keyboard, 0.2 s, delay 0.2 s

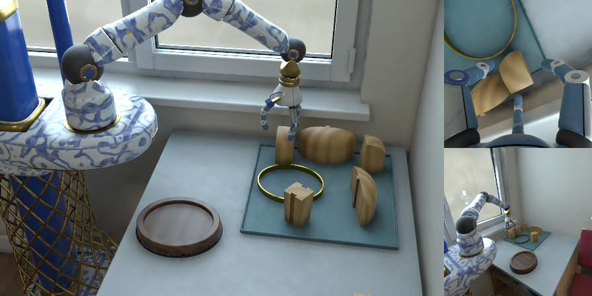R 164 989 1513, -8 99 -8, -33 5 94, 89, tips 0 -53 147, 45 26 147, -46 26 146. Base. Camera 1112, -1 57 82, 100 2 0

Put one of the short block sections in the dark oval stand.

> f16
